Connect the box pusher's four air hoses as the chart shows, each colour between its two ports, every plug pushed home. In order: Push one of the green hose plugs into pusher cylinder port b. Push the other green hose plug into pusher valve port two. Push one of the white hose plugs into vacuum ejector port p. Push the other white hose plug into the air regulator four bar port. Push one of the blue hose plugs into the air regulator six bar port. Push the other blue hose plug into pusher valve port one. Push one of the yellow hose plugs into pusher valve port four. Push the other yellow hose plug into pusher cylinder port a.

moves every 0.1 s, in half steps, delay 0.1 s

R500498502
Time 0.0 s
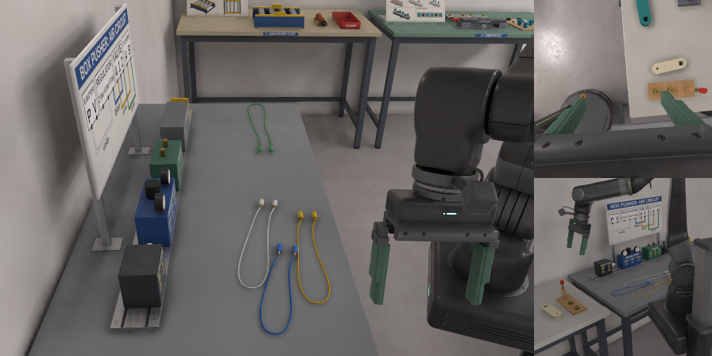C532 R550604347497595469400495493110e617521425

B501498501
B502493503
B504485506
B506477509
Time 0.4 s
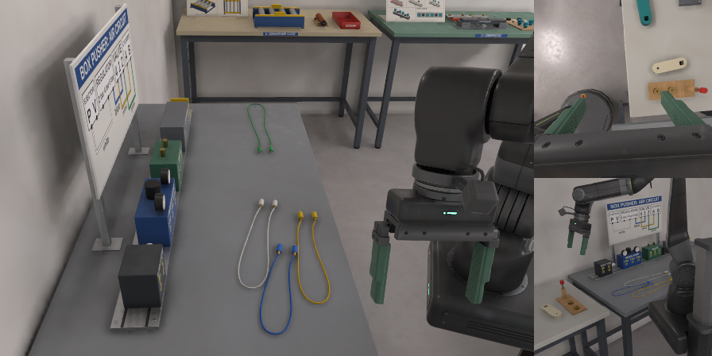C532 R551604348497595469400495493110e617521426

B508469512
B510463514
B512457517
B514452519
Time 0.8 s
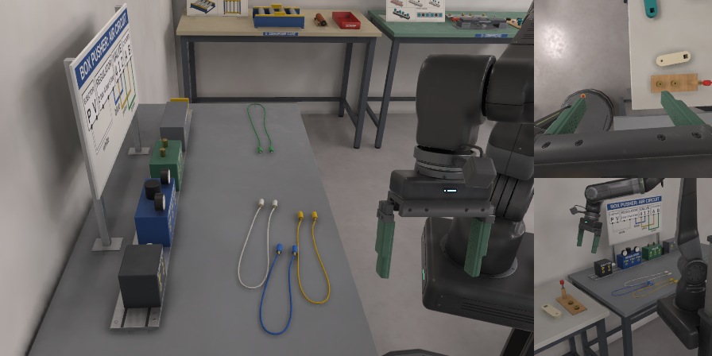C532 R555603360498595469401495489110e618521439

B516447521
B517442523
B517438524
B518436525
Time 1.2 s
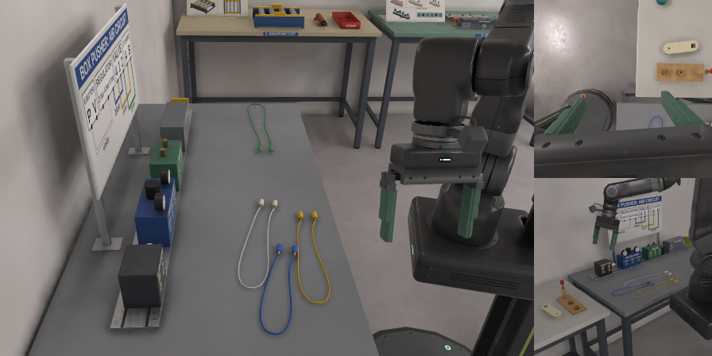C532 R560604379500595469402495482110e618521461

R500500502 B519434526
B520433527
B520432527
B520433527
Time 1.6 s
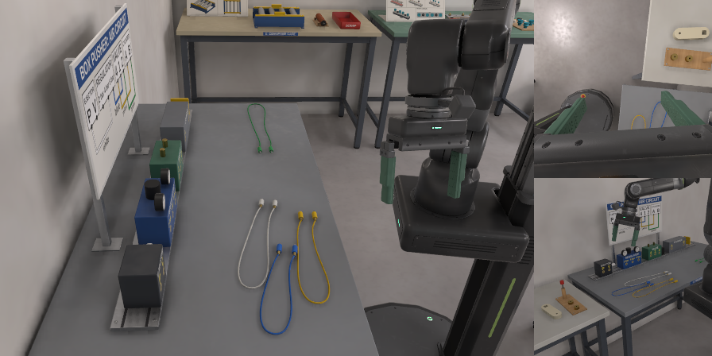C532 R565604403503595469404495474110e616521489

B520434526
B519436525
B517439524
B516444523
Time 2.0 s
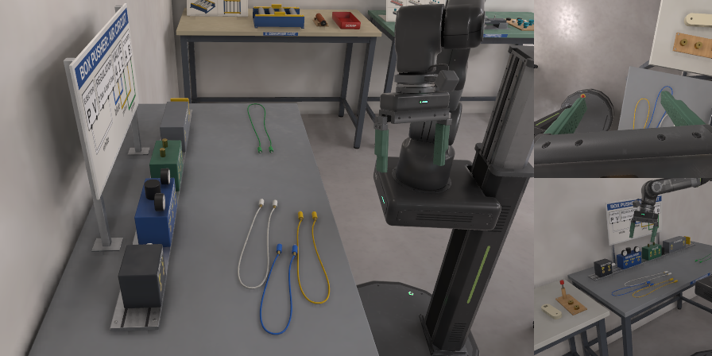C532 R567604428505595470406495467110e612521518

B515448521
B514453519
B512458516
B510465514
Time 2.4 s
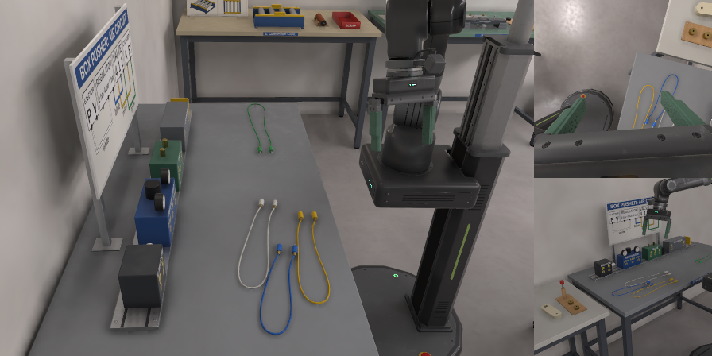C532 R568604446507595470408495461110e607521540

B507472511
B505479508
B504486505
hold
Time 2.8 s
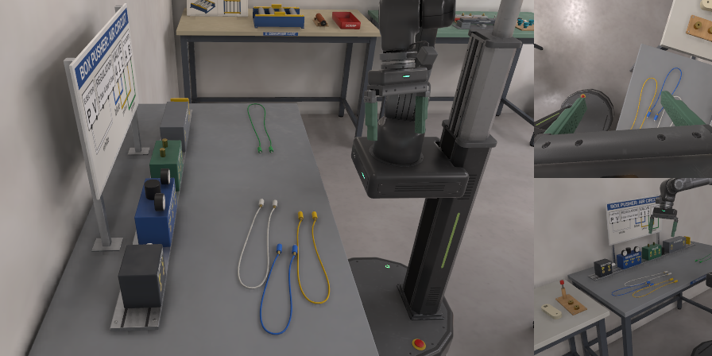C532 R569604456508595470409495458110e604521552

hold
hold
hold
hold
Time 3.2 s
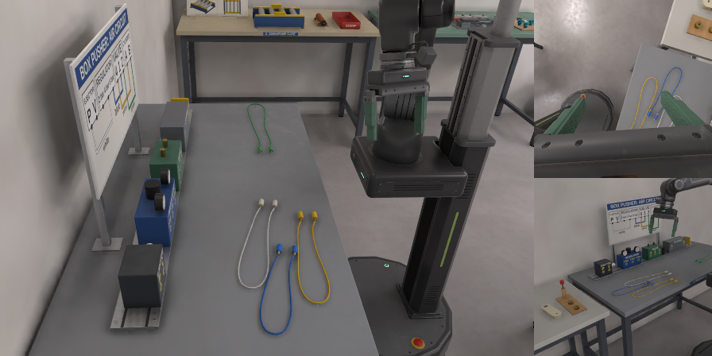C532 R568604456508595470409495458110e603521554

hold
E498492
E496479
E494472
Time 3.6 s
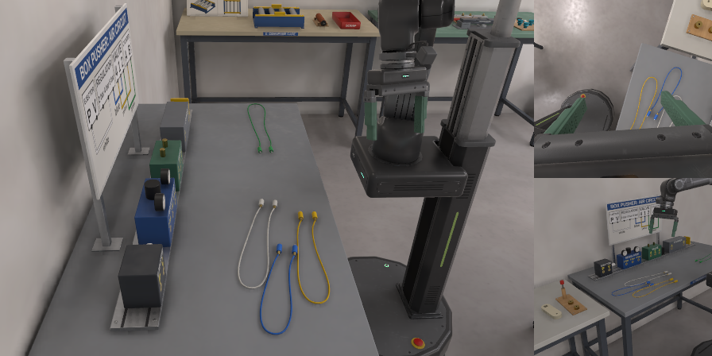C532 R568604456508595470409495458110e603521553

E496478
hold
hold
hold
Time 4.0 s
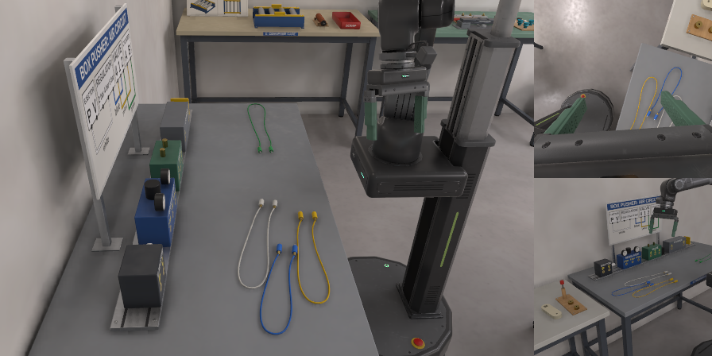C532 R568604456508595470409495458110e603521554

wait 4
R498500504
R493500505500498500500
R489500507500494502500
R483500508500492502500
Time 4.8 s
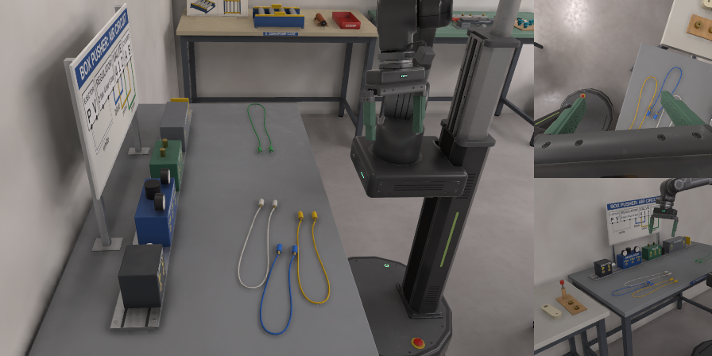C532 R567604457508595470410494457110e603521553

R477502509502492502500
R472504513502490502500
R468504516501486504500
R461504519499484504500
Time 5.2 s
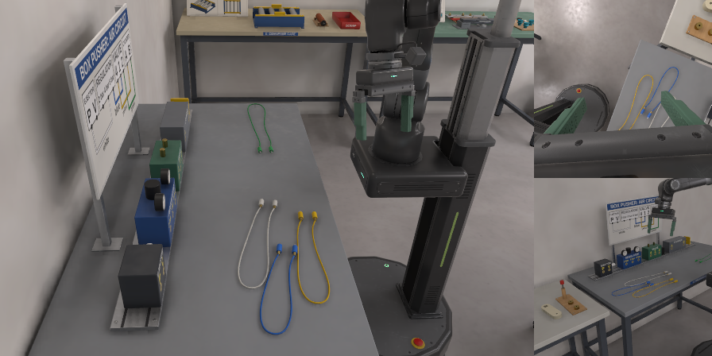C532 R562605459509596472414493450110e602521552

R455506522499482504500
R450506526501478504500
R448506528501476504500
R446506531499476504500
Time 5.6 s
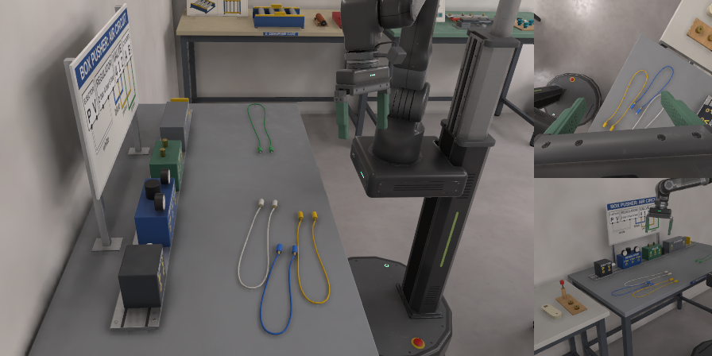C532 R552606463510596474423491437110e599521551

R443506537499474506500
R438508542499472506500
R436508546499470504500
R435508550498468504500
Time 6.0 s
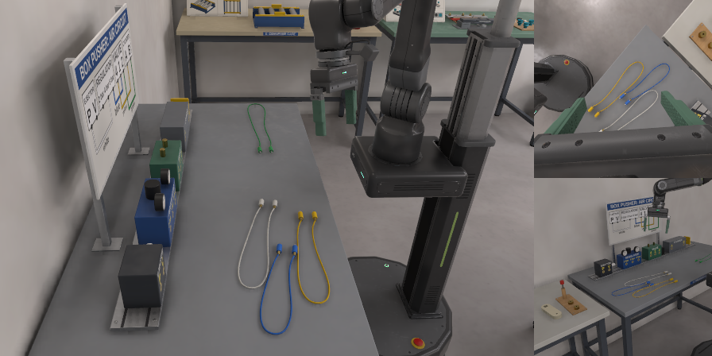C532 R539608472512596475438488423110e595522549

R437508554496466503500
R436508560495464505500
R435508564493464505500
R435508568493462505500
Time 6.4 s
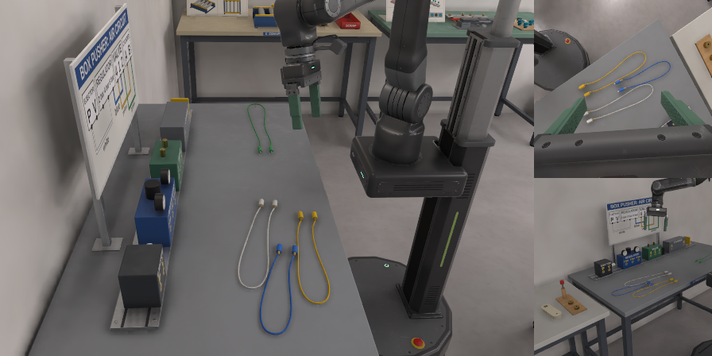C532 R525610484516596475461483410110e589523548

R436508574491462505500
R439506579489462505500
R443508583487460504500
R447508586485458506500
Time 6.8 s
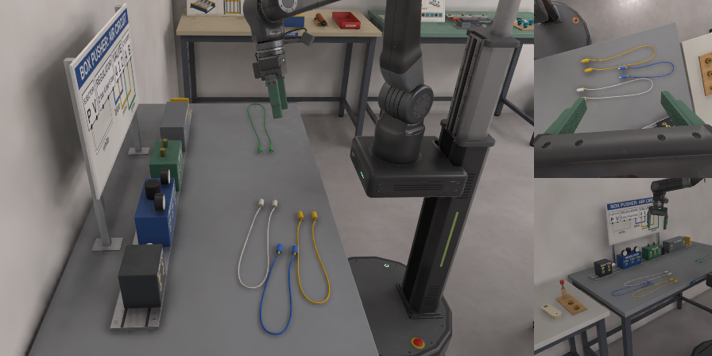C532 R511611500520594473489475404110e581524549

R448506590485460508500
R454506593483460510500
R458506595481460510500
R463506598480460512500
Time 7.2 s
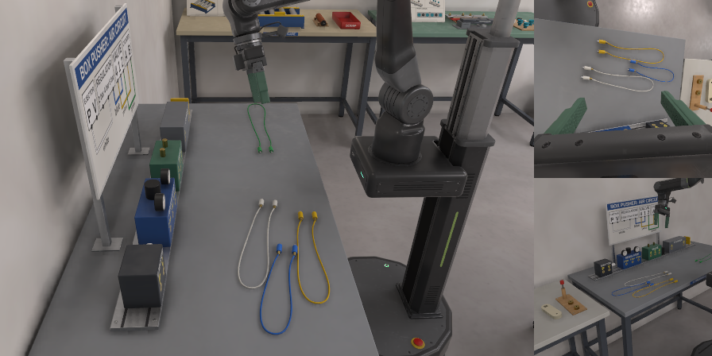C532 R500613520524591467520462410110e573526553

R467506599480462514500
R473504599478462515500
R477504600478462515500
R483504601478464517500
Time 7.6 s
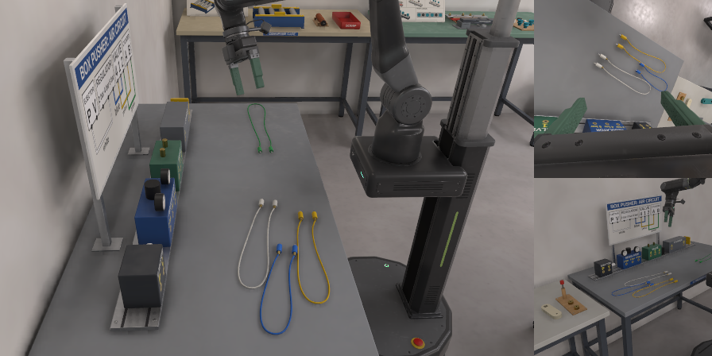C532 R492614542525588459549452427110e565528560

R487504599477466519500
R494502596477466521500
R496502594479468522500
R500502593479470524500
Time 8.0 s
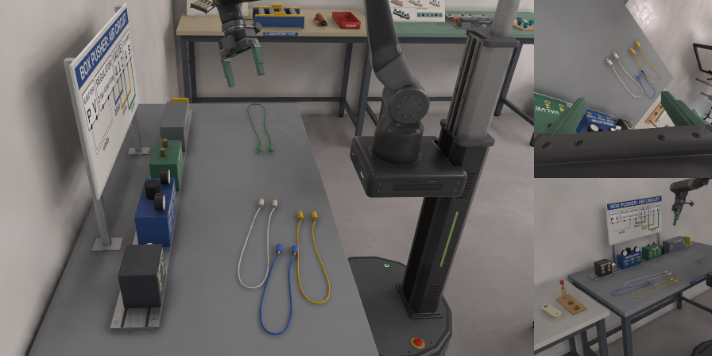C532 R490615563524583451572450452110e560531570

R505504589479472524500
R509502584481474524500
R512500580483474526500
R514502576483476526500
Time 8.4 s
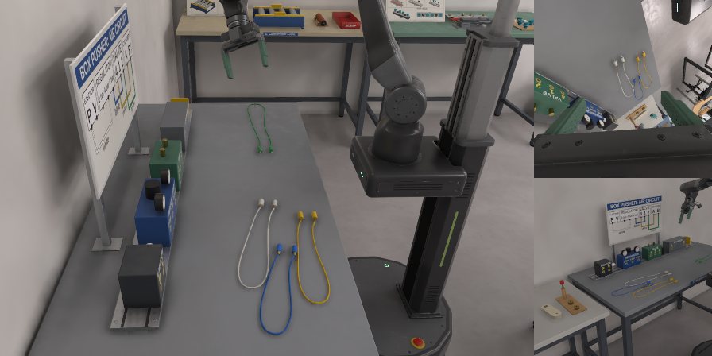C532 R491616583521579442588460476110e557533579

R515502570483480524500
R516500567485482522500
R518500561489482523500
R519500555489484521500
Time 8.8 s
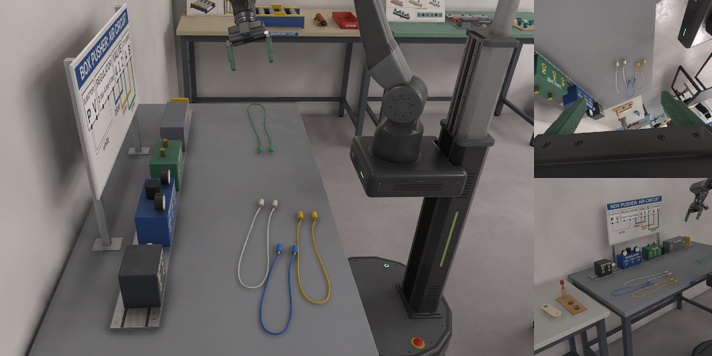C532 R494616599516575436597475494110e557535588

R518500547489486521500
R517500542492488519500
R518498537494490515500
R516498530494492513500
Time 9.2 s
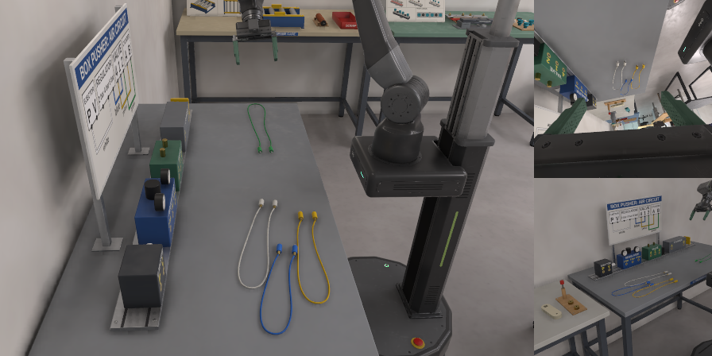C532 R497617610511572432599490506110e557536595

R513500524495492511500
R510500519497494510500
R508500513499496508500
R507498507
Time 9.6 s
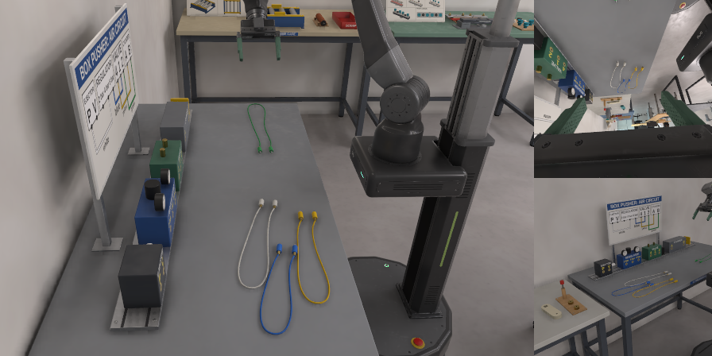C532 R499617615509570430599499511110e558537599

hold
R502498498500500500500
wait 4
R504498497
R505496495
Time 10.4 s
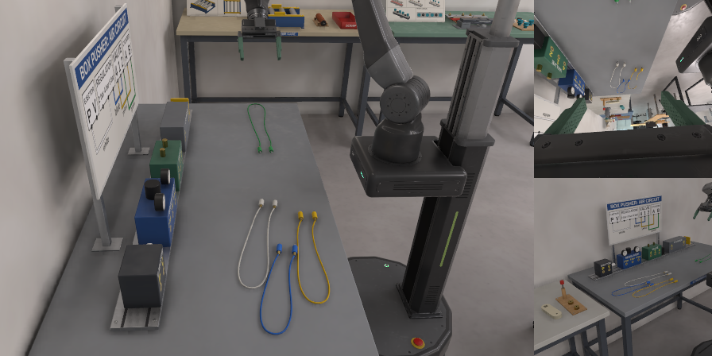C532 R500617616509570430599500512110e558537599

hold
hold
hold
R502500498
R502506498e500506502
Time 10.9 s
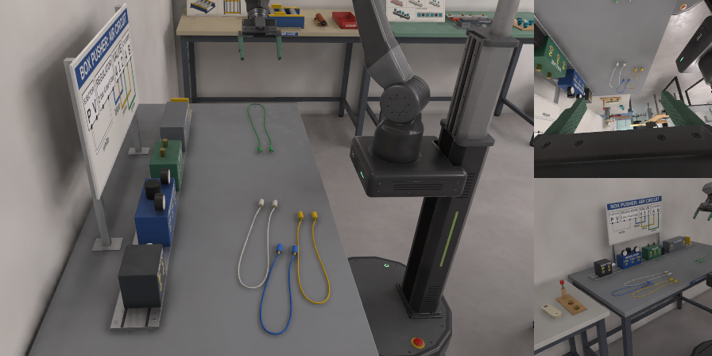C532 R500617616509570430599500512110e558537599

R502514496e500516500
R502524496e500526500
R502532498e500534500
R504540499e500540502
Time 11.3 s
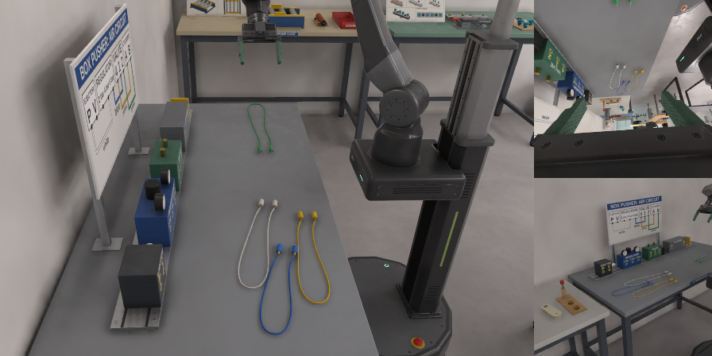C532 R500621615509570430599500512110e558540599

R502546498e498544502
R502548496e498544502
R502542496e500542500
R502540498e500542500
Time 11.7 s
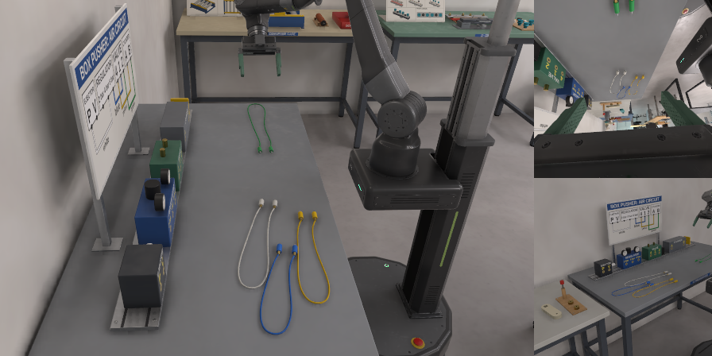C532 R500632615509570430599500512110e558549599

R502540498e500542502
R502538498e500540500
R502538496e500540500
R502536498e500540500
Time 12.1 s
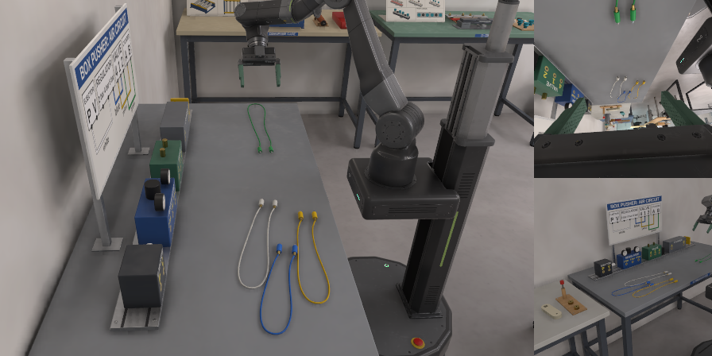C532 R500641616509570430599500512110e558559599

R502538498e500540500
R502538498e500540500
R502540496e500540500
R502538496e500540500
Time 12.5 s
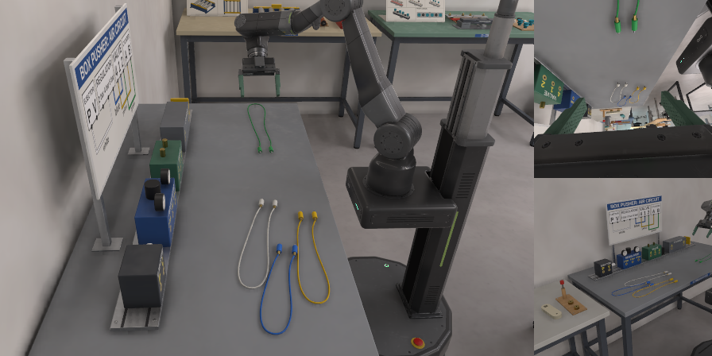C532 R500650616509570430599500512110e558567599

R502538498e500540500
R502536498e500540500
R502536498e500540500
R502536498e500540500
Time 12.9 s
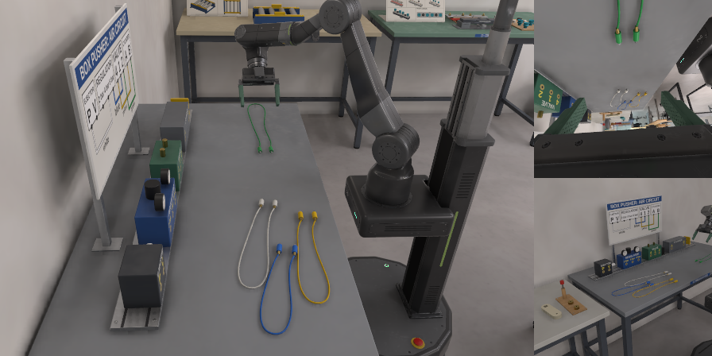C532 R500658616509570430599500512110e558576599

R502540498e500540500
R502540498e500540500
R502538498e500540500
R502536498e500540500
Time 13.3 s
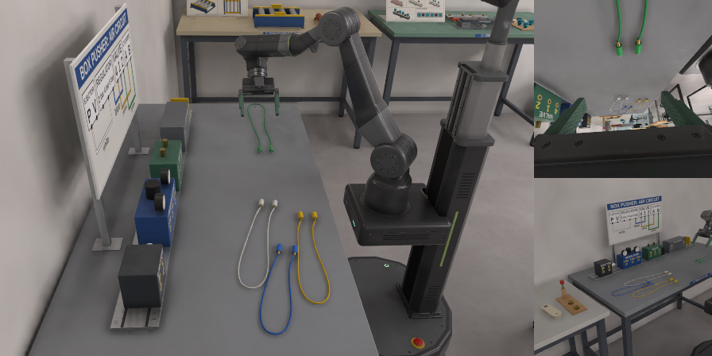C532 R500667616509570430599500512110e558585599

R502536498e500540500
R502534496e502540500
R502528496e504538499
R502518498e502528498
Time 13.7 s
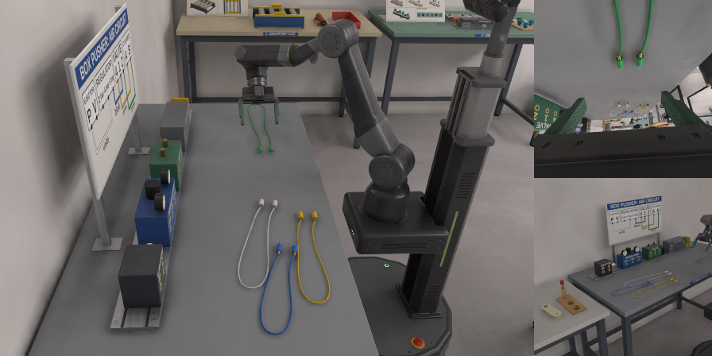C532 R500675615509570429599500512110e558594599

hold
hold
hold
hold
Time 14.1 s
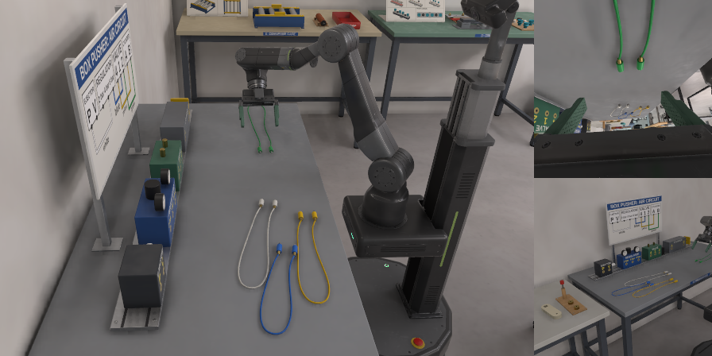C532 R500677616509570430599500512110e559597599

hold
R502504496500500502460
R501510492500500502460
R501516490500500500460
R504520486
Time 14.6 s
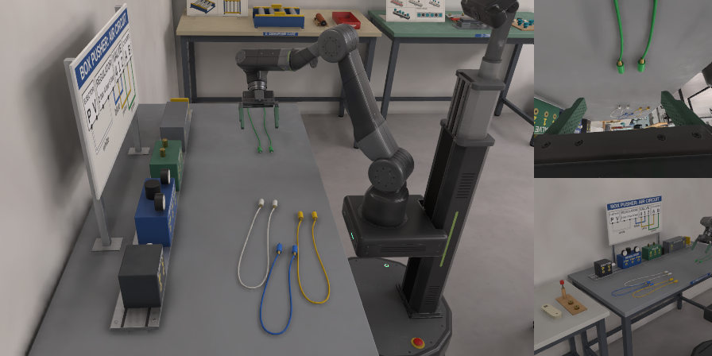C532 R500679614508570429599500512109e558598599

R504522486500498500460
R502524484502498500460
R502528486502500500460
R502528486
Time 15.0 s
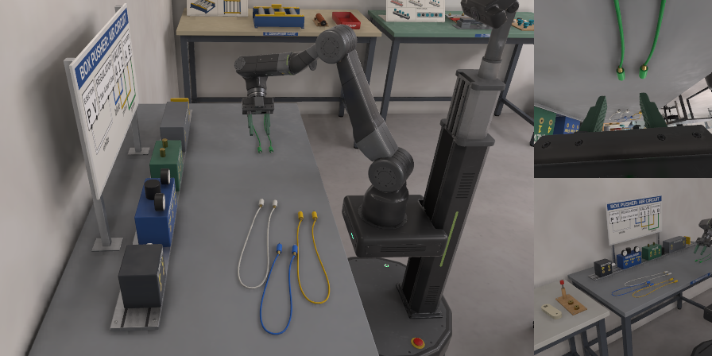C532 R500684612509571430599500513037e557598598

R504526488
R504526488
R504528488500498500500
R501526490
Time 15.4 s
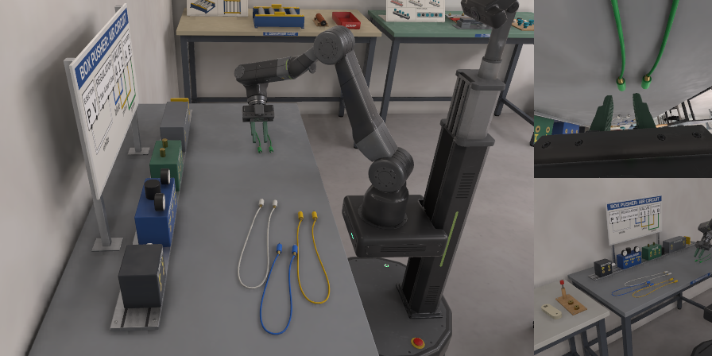C532 R501691609509571430599500513029e555599598

R501522494
R502518496
R502512496
R502508496
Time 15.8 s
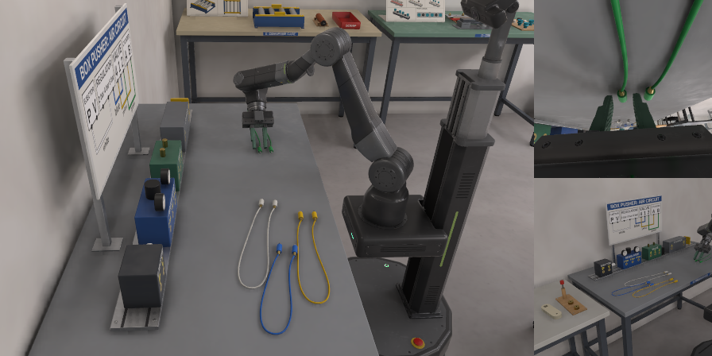C532 R501695609510571430599500513029e553600599

hold
hold
R500498500500500500471
hold
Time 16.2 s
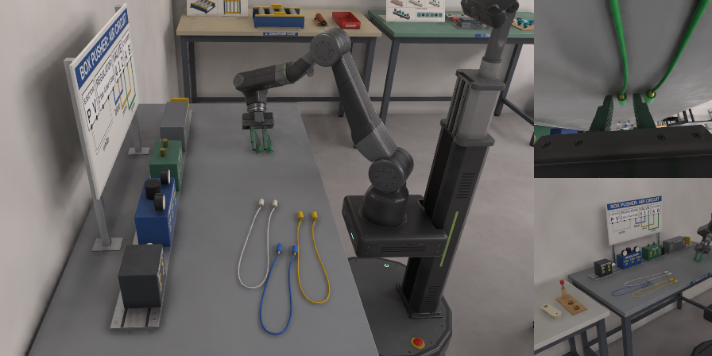C532 R501696609510571430599500513029e553601599

R502498498
hold
hold
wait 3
R502484498
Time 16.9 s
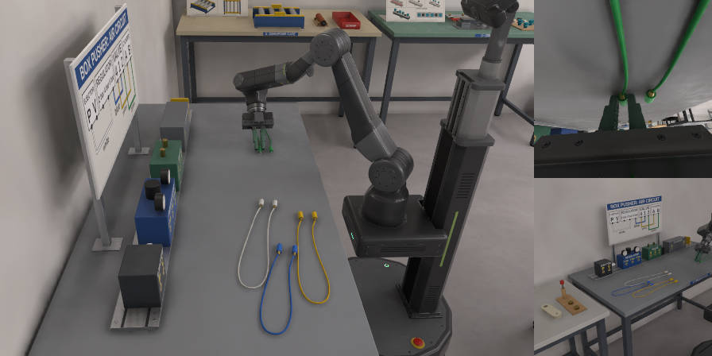C532 R501696609510570430599500513013e553601599

R500468500500502502500
R496446503502506502500
R491430509500514500500
R484432516500524500500
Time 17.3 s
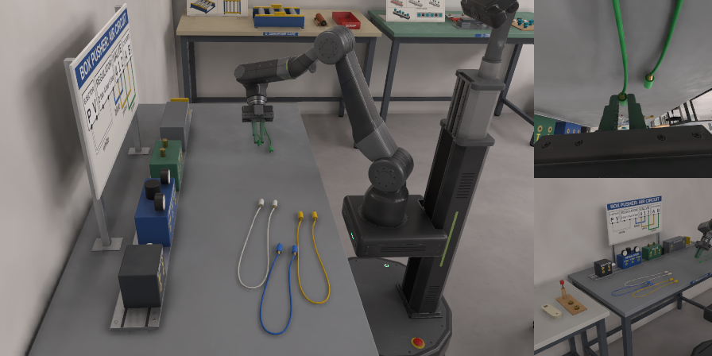C532 R499685610505571430600500508013e558597597

R477442523500532500500
R472456527498536500500
R470470526500538502500
R470482528500538502500
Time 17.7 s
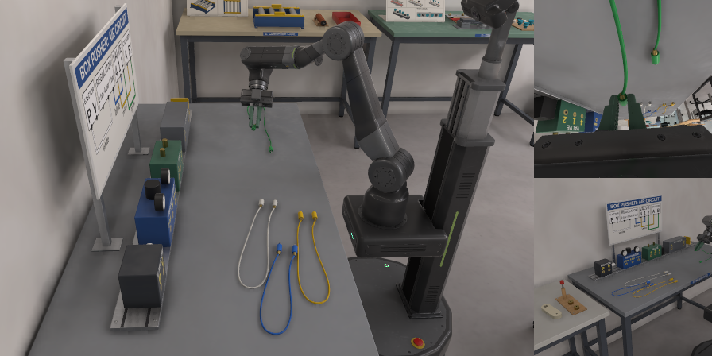C532 R494676615490571430599500485013e562595598

R472486527500538500500
R472490529500538500500
R472494529500536500500
R472496529500536502500
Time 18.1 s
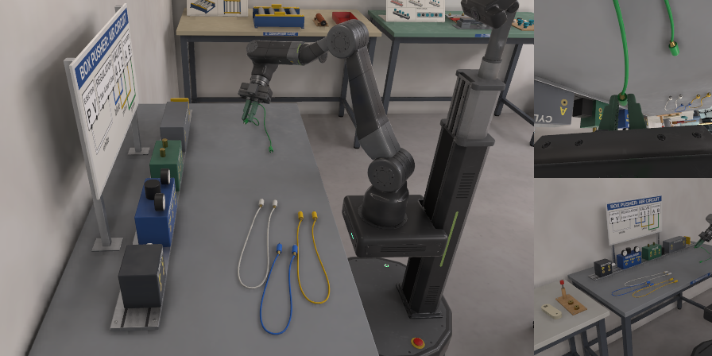C532 R487674622470570436591500458013e565594598

R472498529500538502500
R472498529502538500500
R472502529502538500500
R470504528500538500500
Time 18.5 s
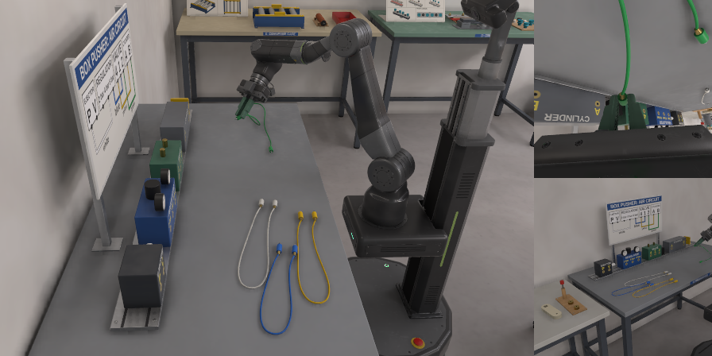C532 R481674628453570447575500434013e567593598

R470504528500538500500
R468506530500538500500
R468508530502538502500
R466510530502538502500
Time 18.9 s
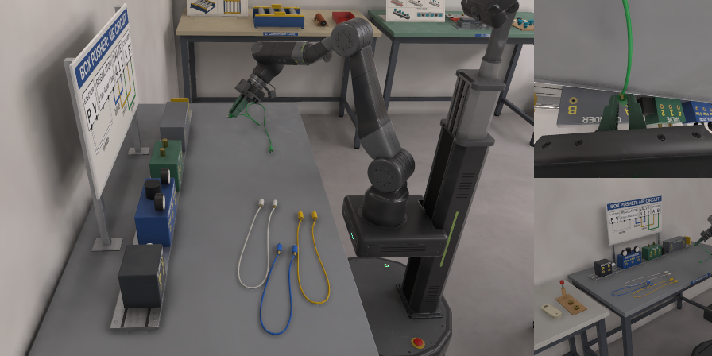C532 R473676636438570464550500414013e568592597

R464510530500538500500
R460514531500536500500
R454518532502536500500
R444522527502534500500
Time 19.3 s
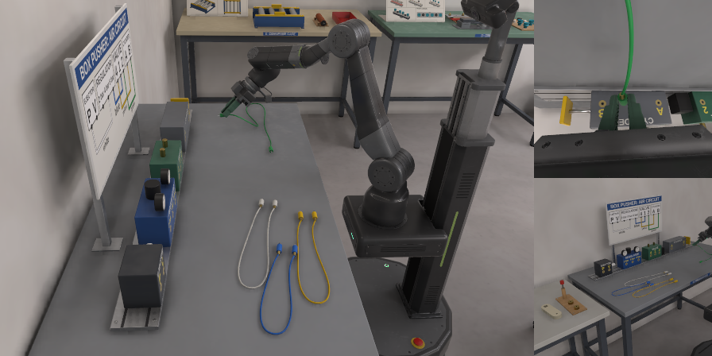C532 R465679643432570480528500404013e566593597

R437526522500530500500
R437522516500522502500
R445518507502514502500
R460512501502506500500
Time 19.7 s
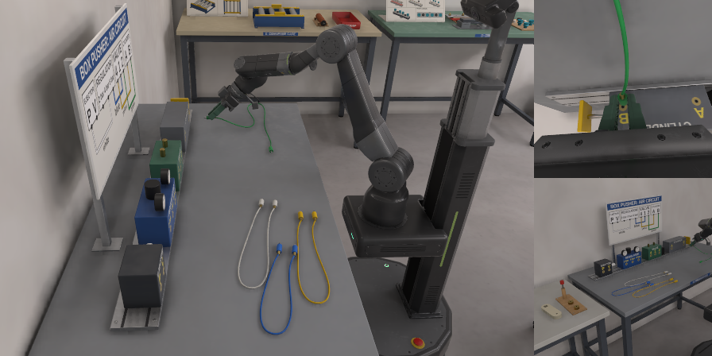C532 R451684648429570494508500400013e557598598

R472506496
R488502498
hold
R502498498
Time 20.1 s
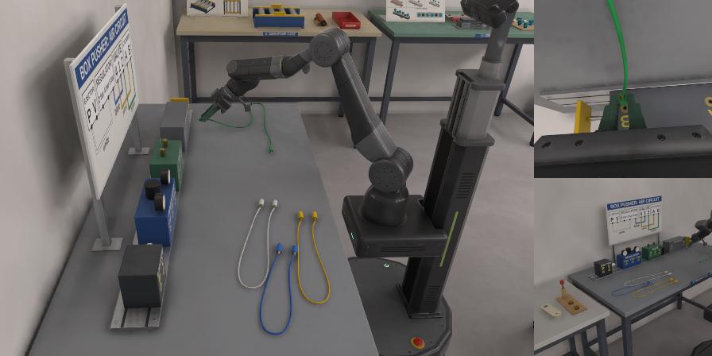C532 R446686648429570495507500400013e552601598

hold
R500498498
R492496497
R485496494
R481496493500502500500
R480496495
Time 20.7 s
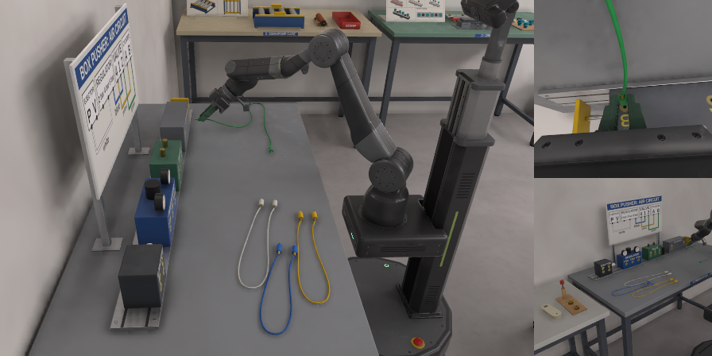C532 R444686647429570495507500400013e551601598

R482496496
R484498496
R484496498
R484496498
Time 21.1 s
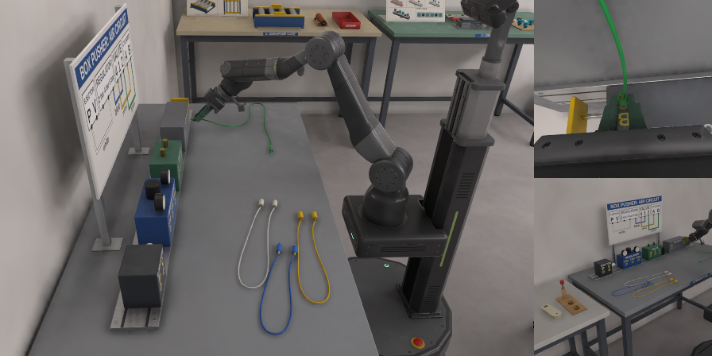C532 R440686647429570496506500400013e548603598

R484498496
R482498496
R480498495
R476498495
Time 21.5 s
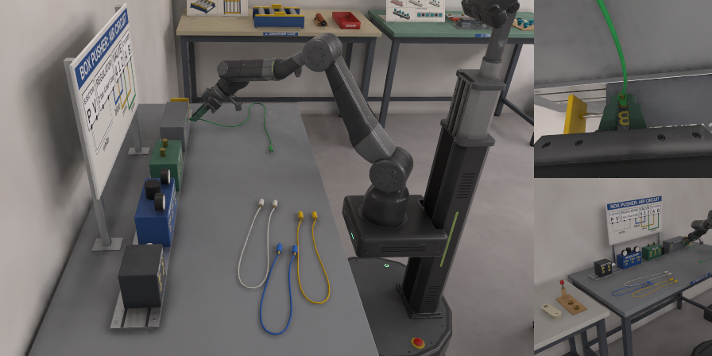C532 R437685647430571496506500400013e546605598

hold
hold
R494498497
R502498498
